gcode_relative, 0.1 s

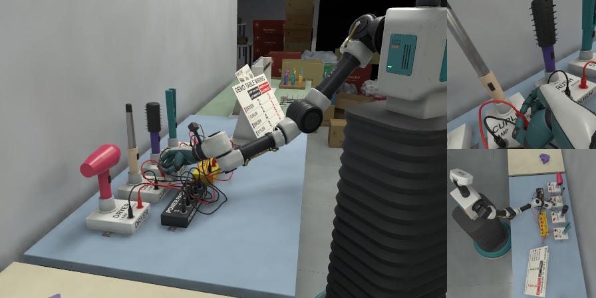R 676 -388 869, 80 6 -59, 9 -100 2, 1, tips 19 34 107, 19 56 108, 7 45 62, -11 43 56, -22 42 51. Base. Camera 1016 750 1379, -43 -84 -34, -89 45 0

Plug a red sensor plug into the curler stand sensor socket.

G91 G1 X1.6 Y-0.5 Z-2.0 A0.0 B0.0 C0.0 S0.0
